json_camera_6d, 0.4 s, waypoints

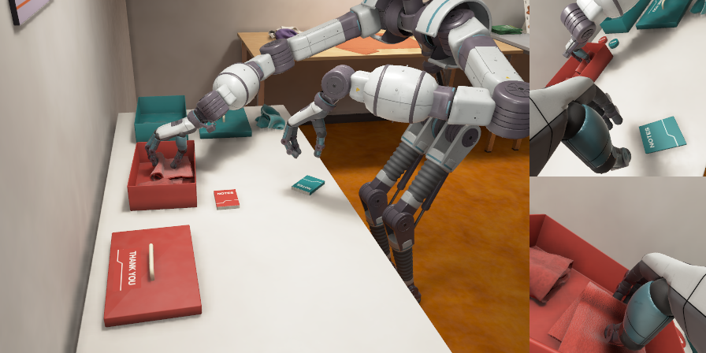R -339 -50 1651, -28 86 43, -95 -18 -25, 41, tips 22 26 153, 30 87 155, 6 87 154. L 129 -78 1501, 10 90 42, 92 8 -39, 43, tips 21 -26 153, 30 -90 155, 6 -90 154. Base. Camera 789, 2 -88 -47
{"right": {"position": [-0.339, -0.050, 1.651], "rotation": [0.139, 0.476, -0.868, -0.950, -0.183, -0.252], "gripper": 0.041, "thumb": [0.022, 0.026, 0.153], "index": [0.030, 0.087, 0.155], "middle": [0.006, 0.087, 0.154]}, "left": {"position": [0.129, -0.078, 1.501], "rotation": [0.389, -0.424, 0.818, 0.916, 0.081, -0.393], "gripper": 0.043, "thumb": [0.021, -0.026, 0.153], "index": [0.030, -0.090, 0.155], "middle": [0.006, -0.090, 0.154]}, "base": [0.000, 0.000, 0.000]}

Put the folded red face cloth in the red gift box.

{"right": {"position": [-0.347, -0.056, 1.646], "rotation": [0.140, 0.471, -0.871, -0.968, -0.120, -0.220], "gripper": 0.048, "thumb": [0.022, 0.023, 0.153], "index": [0.030, 0.093, 0.155], "middle": [0.006, 0.093, 0.154]}, "left": {"position": [0.130, -0.079, 1.501], "rotation": [0.389, -0.424, 0.818, 0.916, 0.082, -0.393], "gripper": 0.043, "thumb": [0.021, -0.026, 0.153], "index": [0.030, -0.090, 0.155], "middle": [0.006, -0.091, 0.154]}, "base": [0.000, 0.000, 0.000]}
